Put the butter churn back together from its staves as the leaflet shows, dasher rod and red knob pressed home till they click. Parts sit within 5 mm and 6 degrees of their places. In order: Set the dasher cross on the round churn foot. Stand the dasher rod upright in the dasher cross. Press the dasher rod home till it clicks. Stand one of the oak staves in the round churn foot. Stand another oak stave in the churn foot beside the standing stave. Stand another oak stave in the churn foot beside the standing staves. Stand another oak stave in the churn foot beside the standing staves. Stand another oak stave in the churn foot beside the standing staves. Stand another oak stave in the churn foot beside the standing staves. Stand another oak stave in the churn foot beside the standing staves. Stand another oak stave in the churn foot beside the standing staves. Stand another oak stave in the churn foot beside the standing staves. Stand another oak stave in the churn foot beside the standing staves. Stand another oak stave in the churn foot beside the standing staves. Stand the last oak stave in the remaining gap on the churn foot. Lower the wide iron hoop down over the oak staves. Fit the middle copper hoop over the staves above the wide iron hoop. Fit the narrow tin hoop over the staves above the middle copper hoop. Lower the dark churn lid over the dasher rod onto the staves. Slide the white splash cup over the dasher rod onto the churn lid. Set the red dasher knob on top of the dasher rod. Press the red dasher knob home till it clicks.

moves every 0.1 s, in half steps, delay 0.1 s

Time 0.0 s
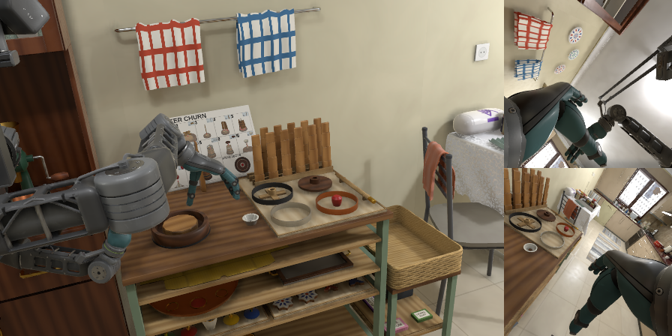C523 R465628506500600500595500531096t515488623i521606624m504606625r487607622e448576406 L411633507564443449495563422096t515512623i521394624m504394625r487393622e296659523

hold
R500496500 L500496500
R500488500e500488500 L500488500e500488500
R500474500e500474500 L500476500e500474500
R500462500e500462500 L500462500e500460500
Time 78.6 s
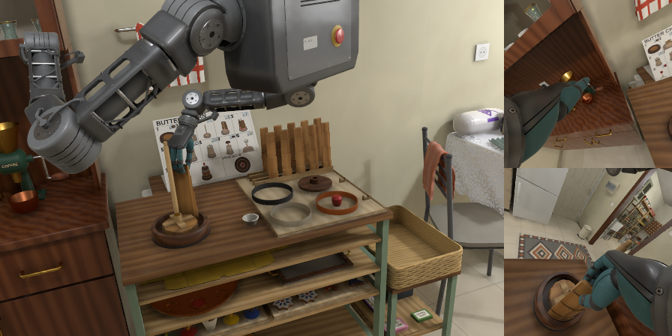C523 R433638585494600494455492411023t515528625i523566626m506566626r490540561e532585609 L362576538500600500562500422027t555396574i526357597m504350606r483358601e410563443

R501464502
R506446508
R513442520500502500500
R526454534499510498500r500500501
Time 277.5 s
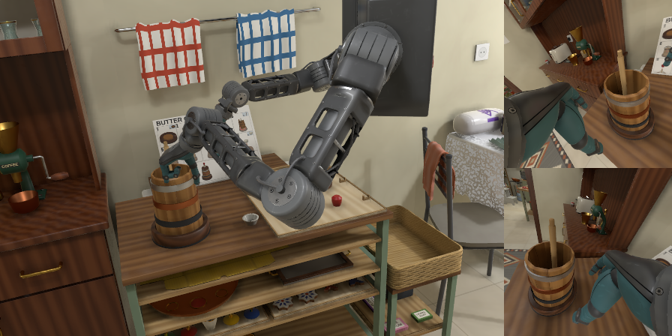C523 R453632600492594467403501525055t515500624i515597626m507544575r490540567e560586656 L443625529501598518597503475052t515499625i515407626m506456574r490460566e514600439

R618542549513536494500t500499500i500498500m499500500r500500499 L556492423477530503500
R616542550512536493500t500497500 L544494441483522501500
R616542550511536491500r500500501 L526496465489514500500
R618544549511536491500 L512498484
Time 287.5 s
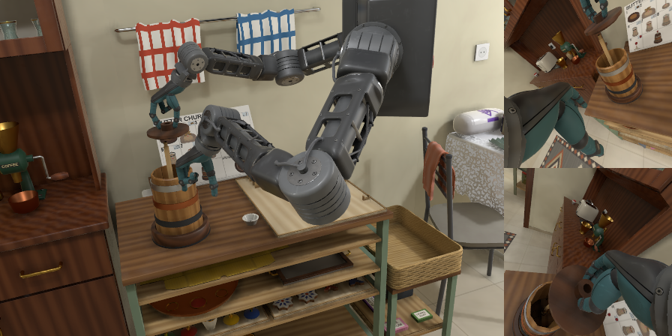C523 R426598577499600499402499520033t515523624i524570626m506570625r490543556e524570623 L456623510500600500588500452054t515501625i515406626m506456574r490460566e521585419

R495522485e500508489
R499524498 L500500500
R500522500
R500520500
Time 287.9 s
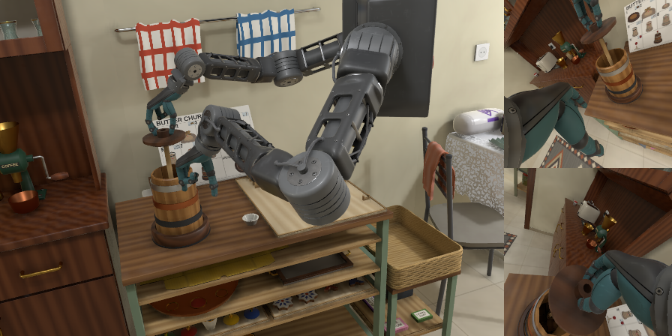C523 R424602573498600499402498520033t515523624i524570626m506570625r490543556e523571620 L456623510500600500588500452054t515501625i515406626m506456574r490460566e521585419

R500518500
R500522500
R500526500
R502540499
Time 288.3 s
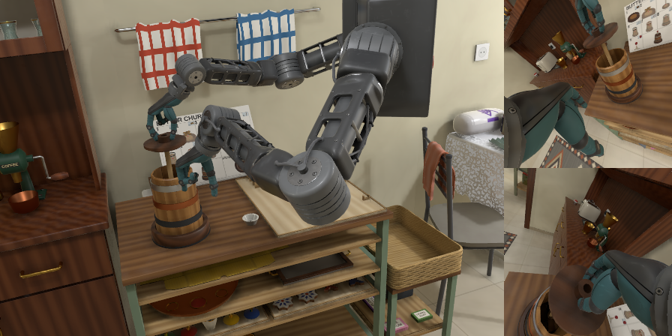C523 R424605573498600499402498520033t515523624i524570626m506570625r490543556e524573619 L456623510500600500588500452054t515501625i515406626m506456574r490460566e521585419

R503550497
R503558497
R503558497
R504554498
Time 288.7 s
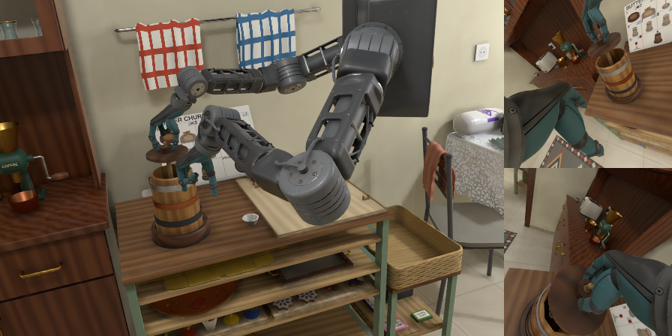C523 R424614572498600499402498521033t515523624i524570626m506570625r490543556e525577619 L456623510500600500588500452054t515501625i515406626m506456574r490460566e521585419

R504548498
R502534499
R500524500e503502501
R498516501
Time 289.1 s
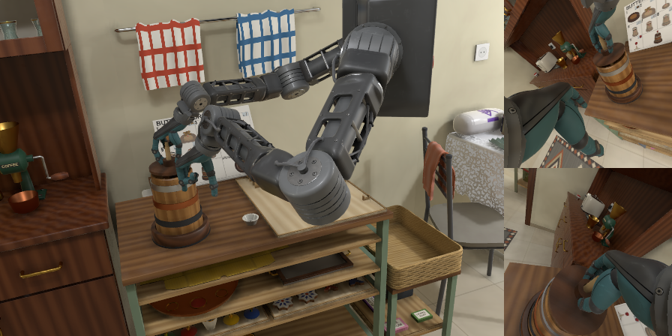C523 R425625572498600499402499520033t515523624i524570626m506570625r490543556e527581617 L456623510500600500588500452054t515501625i515406626m506456574r490460566e521585419

R499514503
Rt503523494
hold
R500502500
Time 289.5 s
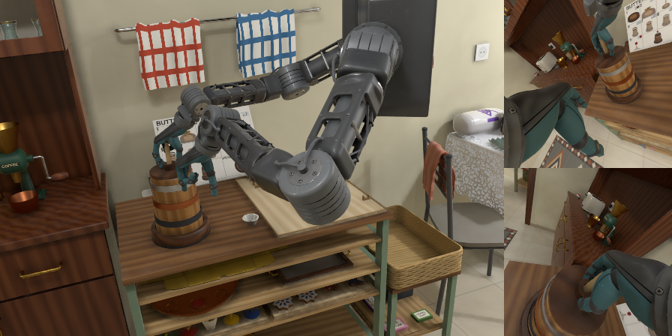C523 R425628572498600499402498520033t515523624i524570626m506570625r490543556e527581617 L456623510500600500588500452054t515501625i515406626m506456574r490460566e521585419

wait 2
R500498500t501512498i499493499m500495499
R500494500t500499500i500499500m500499500
Rt500498500i500502500m500502500
Rt500496500i500504500m500504500
Rt500493500i500509500m500509500r500499502
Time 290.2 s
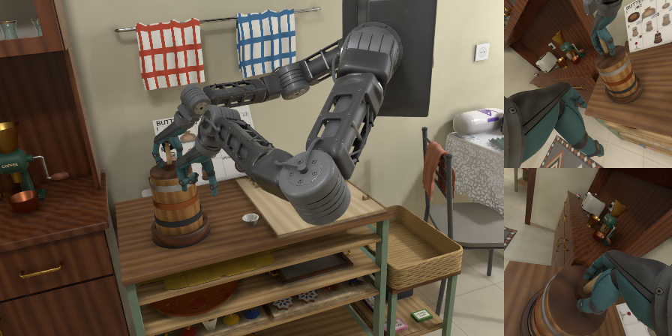C523 R425628572498600499402498520036t515520624i524571626m506571625r490543556e527581618 L456623510500600500588500452054t515501625i515406626m506456574r490460566e521585419

Rr500499505
Rt500497500i500504500r500499506
Rr500499506
R500486500t500490500i500510500m501510500r500499505
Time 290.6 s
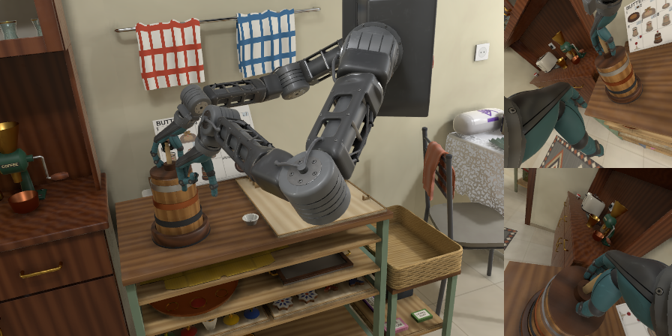C523 R425627572498600499402498520051t515514624i524580626m506579625r490542560e527581618 L456623510500600500588500452054t515501625i515406626m506456574r490460566e521585419

R500462500t500489500m501511500
R500432500i500508499
R500410500m500503500r500500501
R503406503
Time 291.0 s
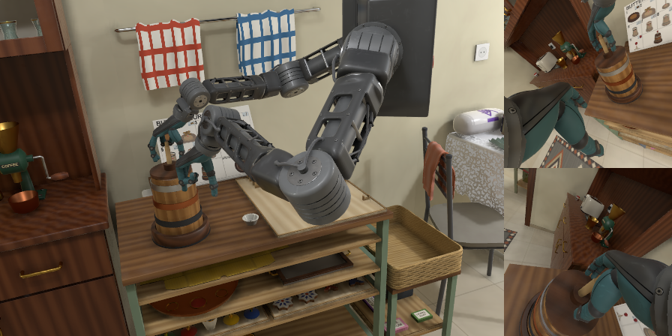C523 R425622572498600499402498520069t515505625i524589626m507589625r490541565e526579619 L456623510500600500588500452054t515501625i515406626m506456574r490460566e521585419

R510422509
R527454521e507488536
R545488537
R562524552
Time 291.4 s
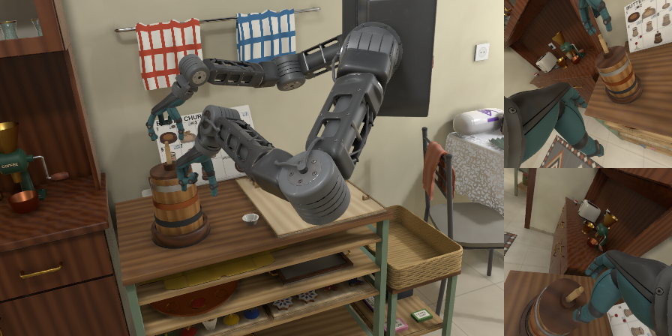C523 R427605574498600499402498520072t515503624i524590625m506590625r490541566e525574623 L456623510500600500588500452054t515501625i515406626m506456574r490460566e521585419

R574554559
R580578557501500497500
R577594547
R575604531e569544548
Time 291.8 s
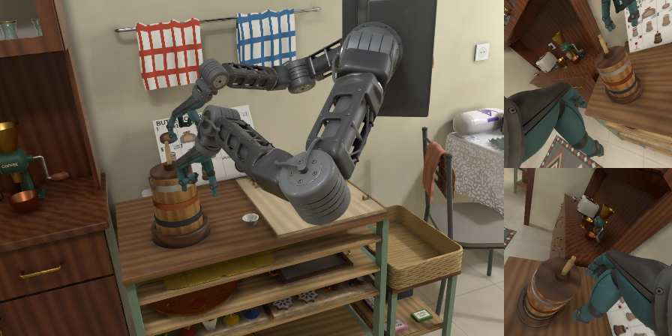C523 R442614585498600499402498520073t515503624i524590625m506590625r490541566e537582637 L456623510500600500588500452054t515501625i515406626m506456574r490460566e521585419

R575606517e567540538
R578606508e562540527
R578606494501500497500e559542516
R580604483e555542506
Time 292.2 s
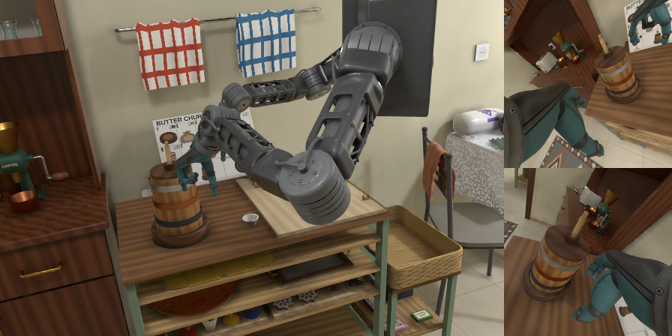C523 R455632589498600499402499520073t515503624i524590625m506590625r490541566e551591645 L456623510500600500588500452054t515501625i515406626m506456574r490460566e521585419

R579602472e551540497
R579598470e547538493
R574594470e542536490
R563580475
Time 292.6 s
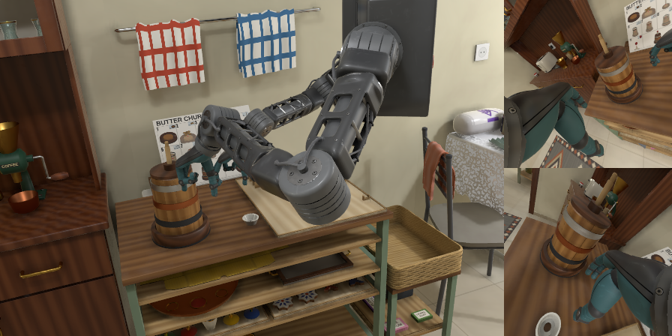C523 R471653585500600500402500520073t515503624i524590625m506590625r490541566e561599645 L456623510500600500588500452054t515501625i515406626m506456574r490460566e521585419

R548560479
R527536488
R511516495
R502504499
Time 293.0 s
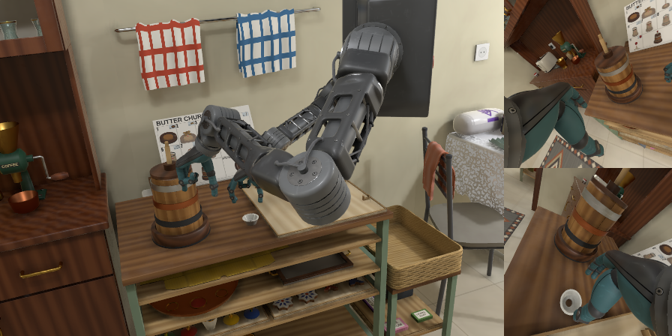C523 R483668580500600500402500520073t515503624i524590625m506590625r490541566e567604643 L456623510500600500588500452054t515501625i515406626m506456574r490460566e521585419

hold
hold
hold
R502524499
R504550498
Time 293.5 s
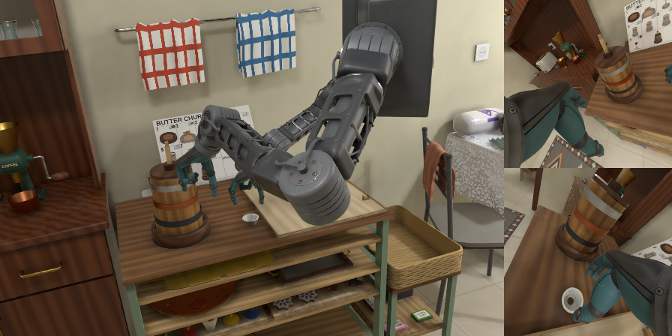C523 R484669580500600500402500520073t515503624i524590625m506590625r490541566e567604643 L456623510500600500588500452054t515501625i515406626m506456574r490460566e521585419

R505564498
R504558500
R503546501500500500500e499506487
R500536500
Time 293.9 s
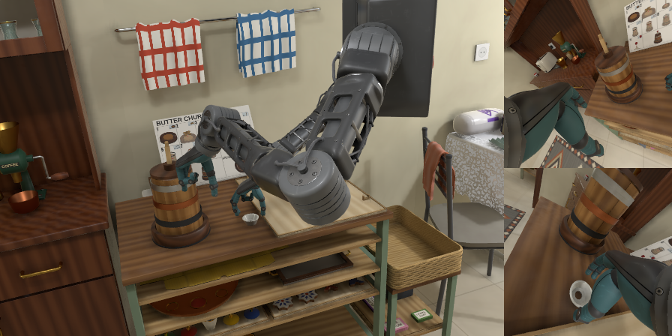C523 R484680579500600500402500520073t515503624i524590625m506590625r490541566e569607640 L456623510500600500588500452054t515501625i515406626m506456574r490460566e521585419

R498518501
R502508499
hold
R500500500
